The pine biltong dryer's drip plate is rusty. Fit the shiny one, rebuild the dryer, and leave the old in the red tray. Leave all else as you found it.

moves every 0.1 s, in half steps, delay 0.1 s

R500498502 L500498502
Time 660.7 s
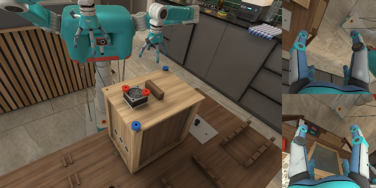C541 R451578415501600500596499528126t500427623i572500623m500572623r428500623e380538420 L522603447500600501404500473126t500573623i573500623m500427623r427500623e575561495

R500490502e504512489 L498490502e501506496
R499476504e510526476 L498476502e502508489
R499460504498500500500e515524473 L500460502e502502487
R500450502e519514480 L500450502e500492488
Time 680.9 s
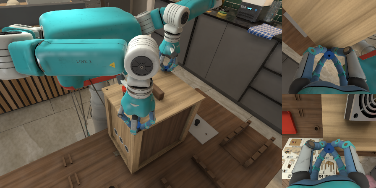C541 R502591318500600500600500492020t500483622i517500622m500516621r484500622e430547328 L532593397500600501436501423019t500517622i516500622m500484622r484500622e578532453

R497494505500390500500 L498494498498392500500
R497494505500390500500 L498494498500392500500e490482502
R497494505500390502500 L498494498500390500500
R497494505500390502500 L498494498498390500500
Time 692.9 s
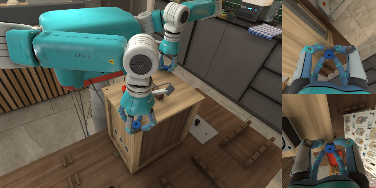C541 R502590319500600500441500419036t500476623i525500623m500524624r475500623e430541330 L532592397500600500468500595035t500525623i525500623m500476623r476500623e582541450

R498496502498610500500 L498498502500610500500
R498498502498610500500e499486506 L498498502500608500500e502514498
R498498502500602498500 L500498502500600498500
R498496500500564498500 L498496502500564498500
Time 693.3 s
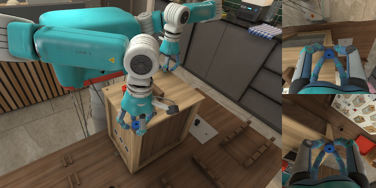C541 R502590319500600500403500478036t500476623i525500623m500524624r475500623e430539332 L532592397500600500538500593035t500525623i525500623m500476623r476500623e583544450

hold
hold
R498498502500500500500
hold
R498496502t500504500i496500500m500495500r504500500 Lt500496500i495500500m500503500r504500500
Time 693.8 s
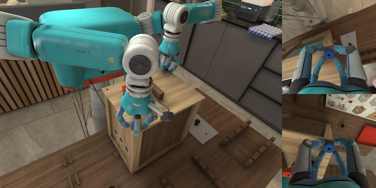C541 R502590319500600500400500497036t500476623i525500623m500524624r475500623e430538332 L532592397500600500554500584035t500525623i525500623m500476623r476500623e583545449

Rt500505500m500494500r505500500 Lt500495500m500504500r505500500
Rt500505500i496500500m500494499r505500500 Lt500495500i495500500m500504500r505500500
R498498502500498500500t500505500i495500500m500495499r505500500 L498498500500498500500t500495500i495500500m500504500r505500500
Rt500501500m500497500r504500500 Lt500498500i498500500r502500500
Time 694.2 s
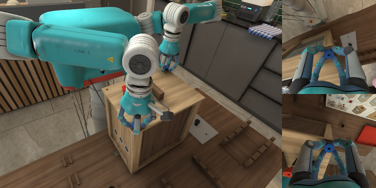C541 R502590319501600500400501496025t500480624i521500623m500518623r480500623e430538332 L532592397500600500554500584026t500520623i520500624m500480623r481500623e583545449

Rt500504498i495500498m500494498r505500498 Lt500495498i492500497m500506498r507500497
R498498500500490500500t500511495i487500493m500486493r513500493 L500498502500492500500t500490495i485500492m500512494r513500493
R498498502500452502500t500517491i479500488m500478487r521500488 L500498502500454500500t500486492i479500488m500518490r520500489
R498496502500412502500t500512494i485500493m500485492r514500493e502508498 L498496500500412500500t500489494i483500491m500514493r515500492
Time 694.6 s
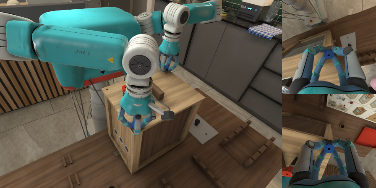C541 R502590319500600500401500488021t500482623i518500622m500516622r484500622e430538332 L532592397500600500548500588022t500518623i519500623m500483622r483500622e583545449

R498494502500396500500i486500493 L498496500500394500500
R498494502500390500500 L498494502498392500500m500512494r513500493e494478509
R500496502500390500500 L498494502498392500500t500487494i482500491m500514493r516500492
R501494504502390500500e504508497 L496496501498390500500t500489494i484500492m500511494r513500493
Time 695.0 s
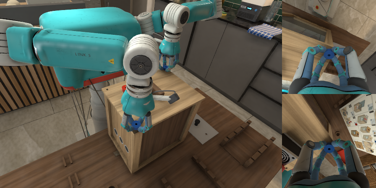C541 R502590319500600500438500422020t500482623i518500622m500516622r484500622e430540331 L532592397500600500472500596022t500519623i518500623m500484622r483500622e582542450

R499494504502390502500i485500492m500484491r514500492 L498496500500390502500t500488494i483500491m500513493r515500492
R501494504500388500500t500513493i482500491m500481489r516500491 L498494500498392502500t500486493i481500490m500515492r517500491e493482505
R501494504500390500500t500515492i480500489m500479488r518500489 L498494500498392500500t500485492i479501488m500517490r520501489
R499494506502390500500i480500489m500478487r520500489 L496494501498392500500t500484492i478501488m500518490r521501488
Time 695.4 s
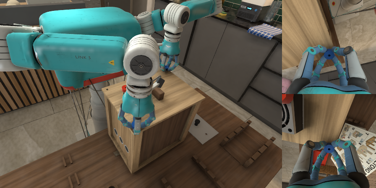C541 R502590318500600500516500401020t500483622i518500622m500516622r484500622e430543330 L532592397500600500411500545022t500518622i517500622m500483621r483500622e581538451

R499494506502390502500 L498494498498390500500i479501488r521501488e491480504
R499494506500390502500e500506500 L498494498500390500500i479501488r521501488
R499494506500390500500 L498494500498390500500
R499494506502390502500 L498494500498392500500
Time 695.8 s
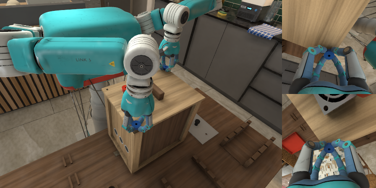C541 R502590318500600499588500453020t500483622i518500622m500516622r484500622e430546328 L532592397500600500410500456021t500517622i517500622m500483622r483500622e579534453

R497494507502390502500e502504500 L498494498500392500500
R497494507500388502500 L498494498500390500500e491480504
R497494507500388500500 L498494500498390500500t500486492i479501488m500520489r521501488
R497494507502390502500 L498494500498390500500
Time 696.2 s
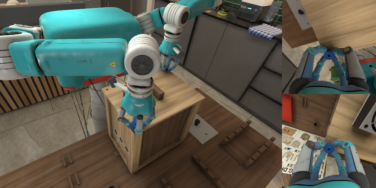C541 R502590318500600499597500524020t500483622i517500622m500516622r484500622e430547328 L532592397500600501461501408021t500517622i517500622m500483622r483500622e578531453

R497494505500390502500 L498494498498392500500e490482502
R497494505500390502500 L498494498500392500500
R497494505500390502500 L498494498500390500500
R497494505502390502500e500500500 L498494500500390500500e488482502
